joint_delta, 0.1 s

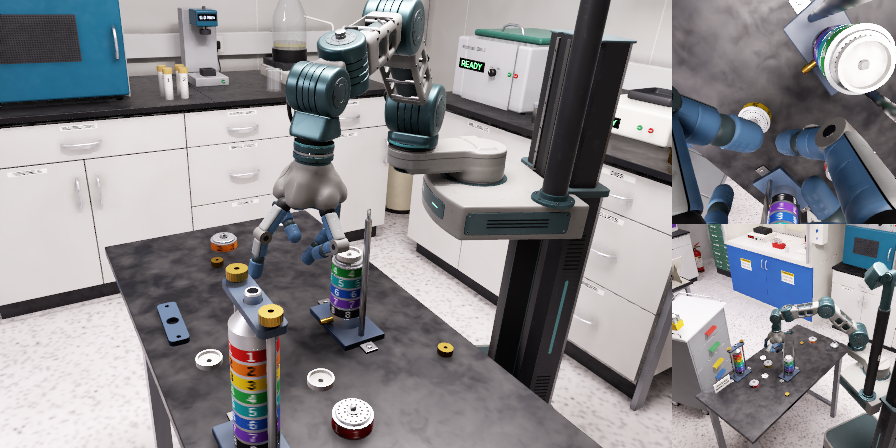R joints -9 -50 39 72 5 66 -65, 488 436 164, 6 3 -100, -49 87 0, 47, tips 0 -33 128, 4 0 153, 0 33 127, -87 0 158. Torso joints 579. Base. Camera 539 1201 573, -11 -90 -42, -99 11 4

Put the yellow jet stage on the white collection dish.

R491527559473502449473500t500500500i500500500m500500500r500500500
